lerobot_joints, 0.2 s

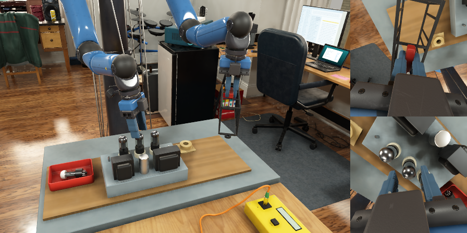R joints -11 26 77 6 -94 -35, 607 -86 163, 12 13 -98, 74 -67 0, 46. L joints 0 45 65 0 -110 -33, 675 222 283, 0 0 -100, -54 -84 0, 14. Torso joints 817. Base. Camera 1378 -296 634, -81 36 -46, 40 92 2
{"right_j1.pos": -11.3, "right_j2.pos": 25.8, "right_j3.pos": 76.8, "right_j4.pos": 6.1, "right_j5.pos": -94.3, "right_j6.pos": -35.5, "right_grip.pos": 49, "left_j1.pos": 0.4, "left_j2.pos": 45.5, "left_j3.pos": 64.6, "left_j4.pos": -0.3, "left_j5.pos": -110.3, "left_j6.pos": -33.3, "left_grip.pos": 14, "t1.pos": 816.7, "forward.pos": 0.0, "left.pos": 0.0, "turn_left.pos": 0.0}

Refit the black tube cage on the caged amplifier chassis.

{"right_j1.pos": -9.3, "right_j2.pos": 25.4, "right_j3.pos": 81.0, "right_j4.pos": 5.8, "right_j5.pos": -99.1, "right_j6.pos": -37.1, "right_grip.pos": 49, "left_j1.pos": -3.8, "left_j2.pos": 44.6, "left_j3.pos": 66.5, "left_j4.pos": -0.3, "left_j5.pos": -111.3, "left_j6.pos": -37.0, "left_grip.pos": 0, "t1.pos": 816.8, "forward.pos": 0.0, "left.pos": -0.1, "turn_left.pos": 0.0}
